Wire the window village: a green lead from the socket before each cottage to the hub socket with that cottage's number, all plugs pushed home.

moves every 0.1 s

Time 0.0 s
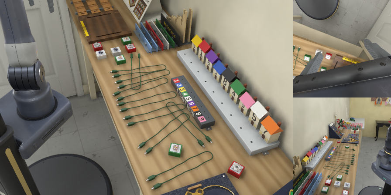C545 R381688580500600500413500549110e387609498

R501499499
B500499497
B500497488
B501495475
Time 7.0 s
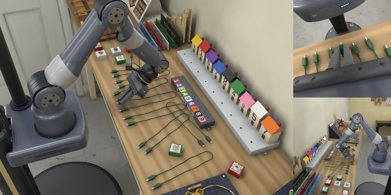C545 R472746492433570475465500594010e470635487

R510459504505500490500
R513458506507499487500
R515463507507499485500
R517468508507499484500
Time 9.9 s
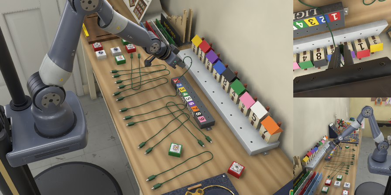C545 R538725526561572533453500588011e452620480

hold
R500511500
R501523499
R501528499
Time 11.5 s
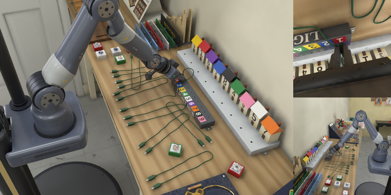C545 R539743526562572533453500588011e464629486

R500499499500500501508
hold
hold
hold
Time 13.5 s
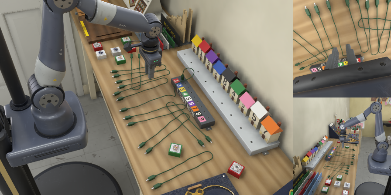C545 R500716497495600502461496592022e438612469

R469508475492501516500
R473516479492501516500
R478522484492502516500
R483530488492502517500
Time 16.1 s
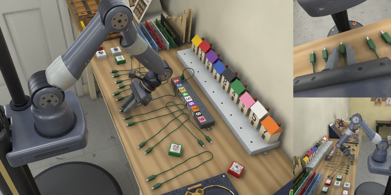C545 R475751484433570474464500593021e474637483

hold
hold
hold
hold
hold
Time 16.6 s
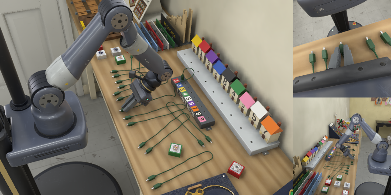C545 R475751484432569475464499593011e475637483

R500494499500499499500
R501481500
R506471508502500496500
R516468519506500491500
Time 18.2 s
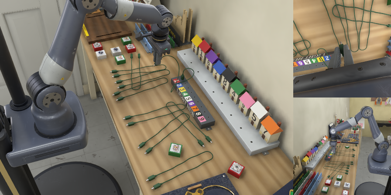C545 R512721528497600509452491587011e452620484

R533490528509498483500
R534493526508499484500
R536495526508499484500
R538497526508498483500
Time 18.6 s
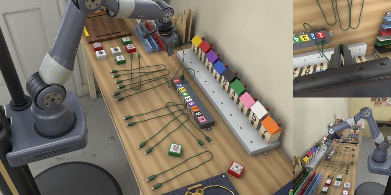C545 R527718541521595521448492585011e453622486

R538498524508498483500
R539500522508498483500
R538504520508498483500
R534508519508499483500
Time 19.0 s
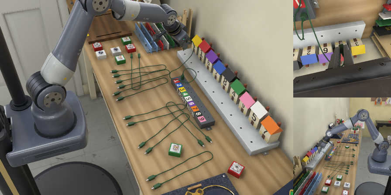C545 R544719551542584533444496583011e458627490

R526513515507499484500
R516517508505499487500
R507515503503499492500
R502507500
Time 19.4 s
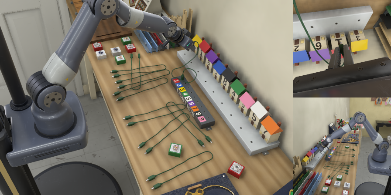C545 R552725556556572540442500582011e463632494

hold
hold
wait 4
R500499498
hold
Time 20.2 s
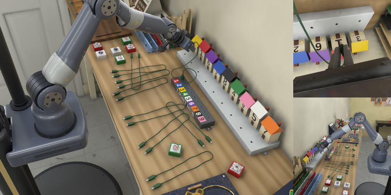C545 R552725556556572540442500582011e463632494

hold
R499499499
R499501499
R499511499
R499523499
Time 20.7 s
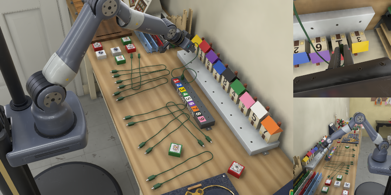C545 R552727556556572540442500582011e464633494

R499527499501500499500
R500525500
R499519499
R499513499
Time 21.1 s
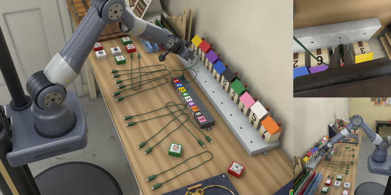C545 R552738556557571541442500582011e468638497

R499512499499501501500
R500513499
R499515499499500501500
R499518499499500502500
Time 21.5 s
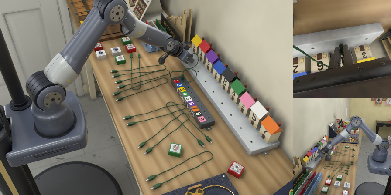C545 R552742556558571540443500582011e469640499

R500518499498500503500
hold
hold
R499507499499500502500
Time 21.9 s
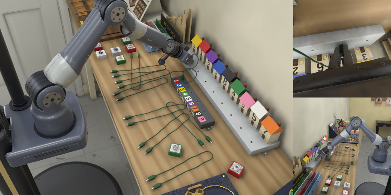C545 R552743556558571540443500582011e470641499

R499501499500500501510
R499499499500500501508
hold
hold
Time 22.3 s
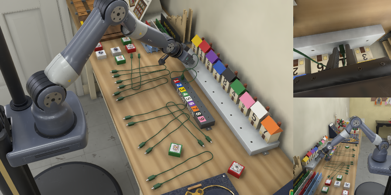C545 R552743556557572540443500582019e469641499

R499496498
R494486495
R489474492499500502500
R486462490497501507500
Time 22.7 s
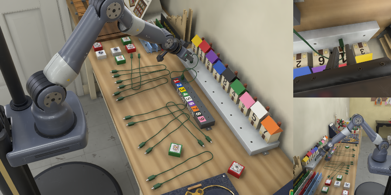C545 R549735554555573539443500582019e466636496

R486455490496502512500
R481457491495502515500
R474464492493503516503
R465476492493503517500
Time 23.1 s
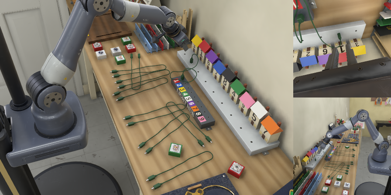C545 R540719551539587530446495584022e458627491

R458486492493503517500
R452494492493503517500
R447498492492503518500
R446500493492503517500
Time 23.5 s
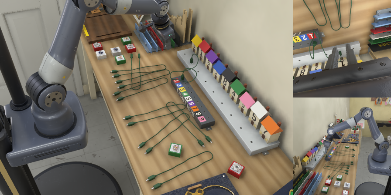C545 R519716547517597519452491587022e451622489

R447500493492503517500
R446500492492503517500
R447501492491503517500
R448501493491503516500
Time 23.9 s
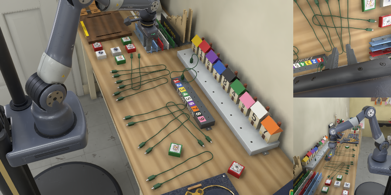C545 R497716544494600506458492591022e445619489

R449505493491503517500
R455512493491503517500
R463520494491503516500
R472530495490503516500
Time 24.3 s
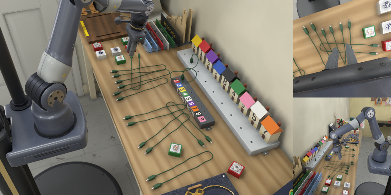C545 R479723542471595493464495593022e445621493

R480536496491503515500
R488535497492502512500
R493528497494502509500
R497516498497501505500
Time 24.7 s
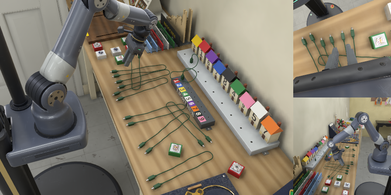C545 R474736541455588484468500595022e454630502

hold
hold
hold
R495504498499501504500
R490508497498501508500
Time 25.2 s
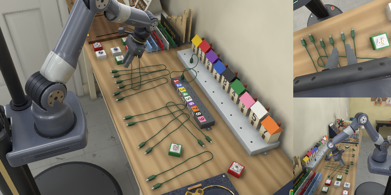C545 R473737540453587484468500595022e455632503

R486513497497502512500
R483515496496502514500
R484516496496501512500
R487515497497501510500
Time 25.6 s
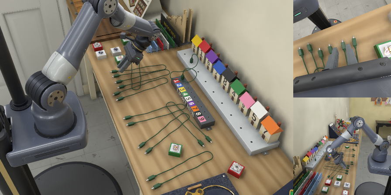C545 R467744539437576480470500595022e461640508

R490513497498501507500
R493512497499501504500
R495512498500500502500
R497511498500500501500
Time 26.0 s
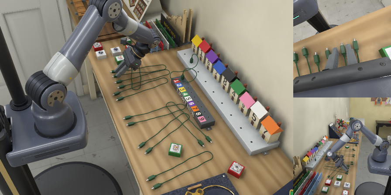C545 R464749538432570480471500596022e464645511

R498507499
hold
R499500499
hold
R499500499500500500478
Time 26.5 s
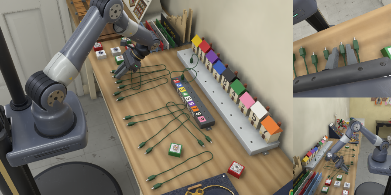C545 R463751538431570480471500596021e464646511

hold
hold
hold
R500498498
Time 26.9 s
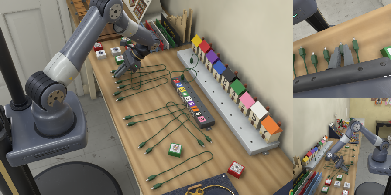C545 R463751539431570480471500596011e464646511

R500486498500500499500
R502472498501500498500
R508462497503500493500
R514458495505499488500
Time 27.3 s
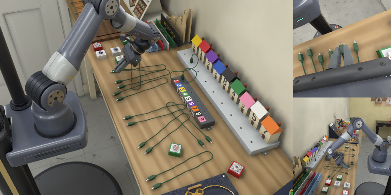C545 R465741538435573481472499596011e460639507

R518459493507499485500
R519464493507499484500
R523468492507499483500
R525473492507499483500
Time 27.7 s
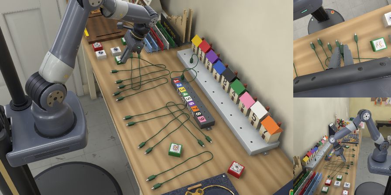C545 R474725536454588489469496595011e450624495

R528480491507499484500
R530484491506499483500
R533489490506499483500
R535493489507499483500
